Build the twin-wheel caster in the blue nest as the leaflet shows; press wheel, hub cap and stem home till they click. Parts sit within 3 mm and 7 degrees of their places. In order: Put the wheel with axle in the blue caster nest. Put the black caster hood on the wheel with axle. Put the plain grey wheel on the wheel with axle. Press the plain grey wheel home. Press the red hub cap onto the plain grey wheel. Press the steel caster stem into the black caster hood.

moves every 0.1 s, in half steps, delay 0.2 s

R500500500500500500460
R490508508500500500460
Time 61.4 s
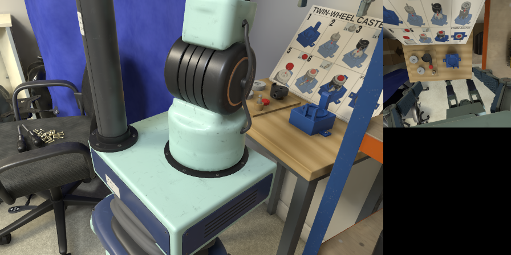C531 R584526439500600500564500423138e523449376

R474520524500502500460
R457534540500504500460
R445548551500506500460
R440556554500506500460
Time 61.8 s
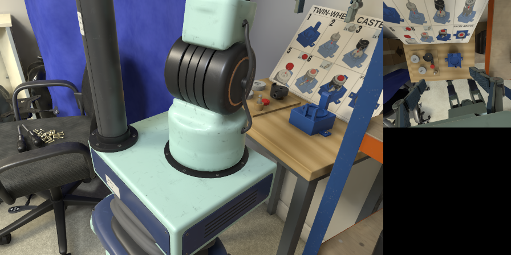C531 R581529443500600500563500422115e523449377

R440560556500508500460
R442562553502508500460
R444564551502510500468
R445566549500510502500
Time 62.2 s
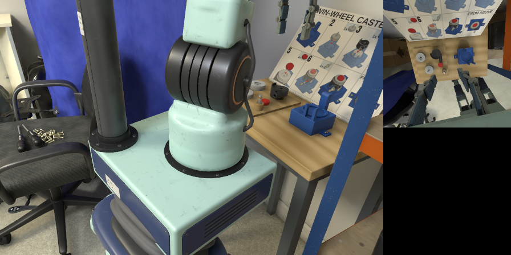C531 R568541455500600499559499419057e523450382

R445570551500508502500
R449574548502508500500
R452576543502508500500
R457578538502508500500
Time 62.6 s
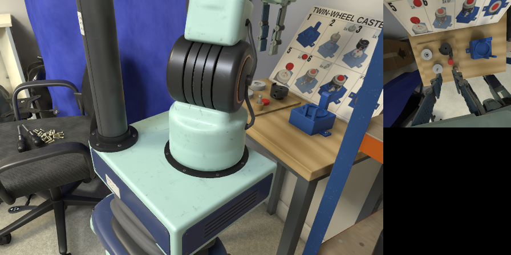C531 R556557466500600499553499415033e523453391

R466578532502506500500
R479564519
R491546508
R498530500
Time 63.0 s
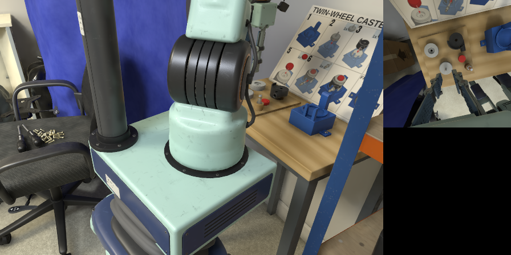C531 R548573474500600499549499413033e523458402

R500518500
R500510500
R500504500
hold
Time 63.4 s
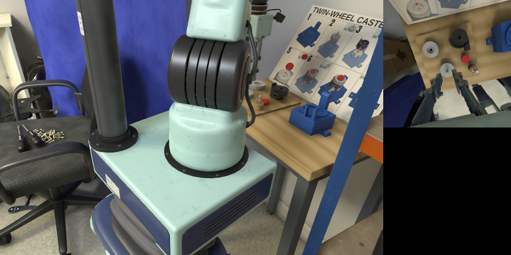C531 R547579474500600500549500413033e524460405

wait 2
R502518500500502500500
R504538499
R504542501
R502534500
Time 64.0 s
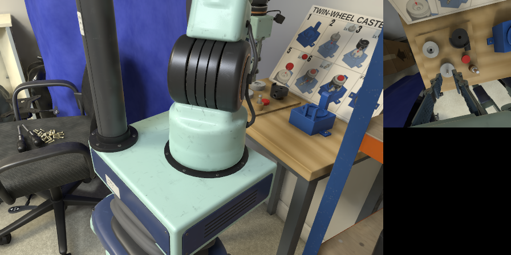C531 R547581474500600500548500412033e524461406

R500524500
R500516500
hold
hold
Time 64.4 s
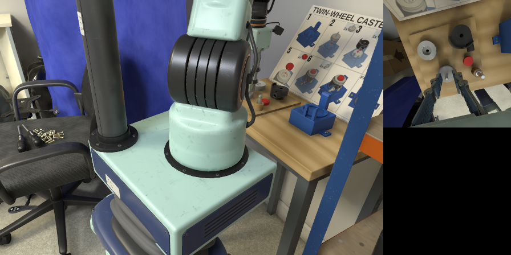C531 R548589474500600500548500412033e526464410

R500500500500500500468
R500500500
hold
hold
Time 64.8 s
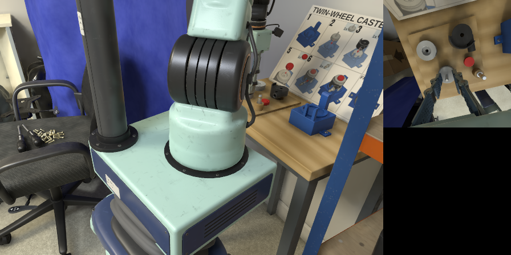C531 R548590474500600500548500412032e526464410

hold
hold
hold
hold
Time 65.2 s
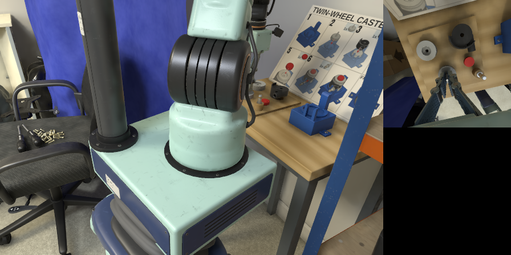C531 R548590474500600500548500412007e526464410

R502476498
R505450495
R520432479
R536426466
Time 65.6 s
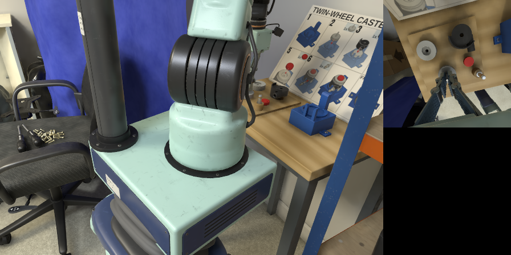C531 R548588474500600500548500412007e525463409

R549432451
R555444443
R561454440
R566460435
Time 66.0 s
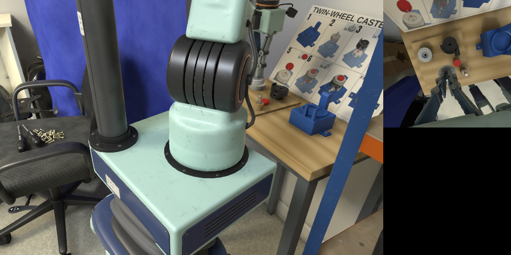C531 R553574469500600501548500412007e525457398

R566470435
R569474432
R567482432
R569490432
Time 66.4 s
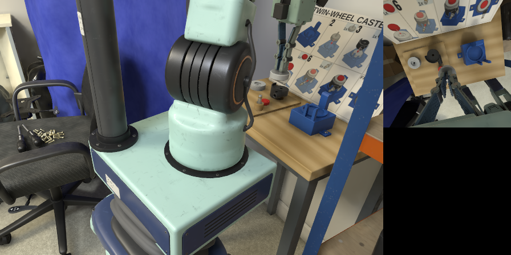C531 R569564453500600501548500412007e526452388

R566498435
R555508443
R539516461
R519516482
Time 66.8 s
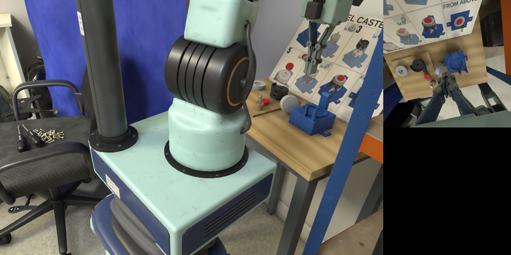C531 R583561438500600500548500412000e528451382

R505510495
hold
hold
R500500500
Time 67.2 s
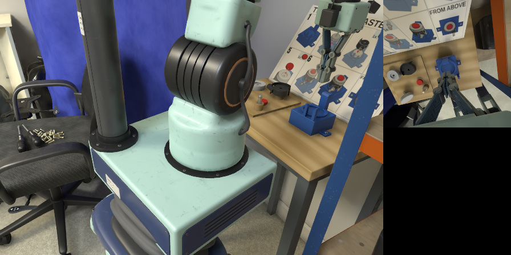C531 R588564432500600500548500412000e531452382

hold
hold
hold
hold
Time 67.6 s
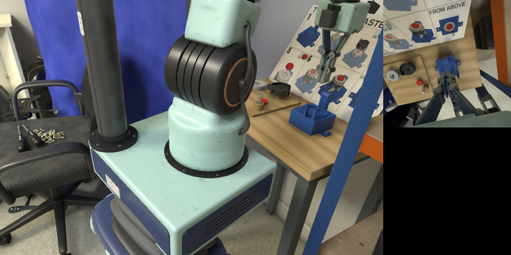C531 R588564432500600500548500412000e530452382

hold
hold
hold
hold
